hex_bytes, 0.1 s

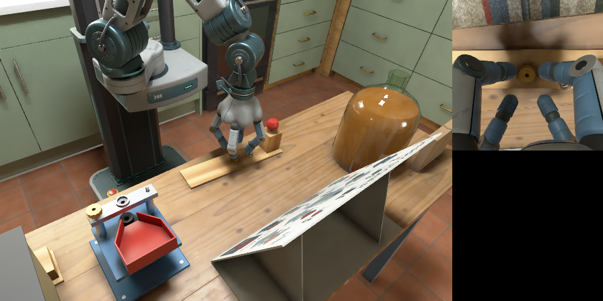R 56 551 647, 0 100 0, 97 0 -25, 45, tips 0 -32 157, 32 0 157, 0 32 157, -32 0 158. Base. Camera 1354, 3 66 75, 100 -5 0

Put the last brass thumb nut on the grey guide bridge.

7FF7FE87C800800800C4080080D8007E68007FA8007E17FA81F8007FA800800800
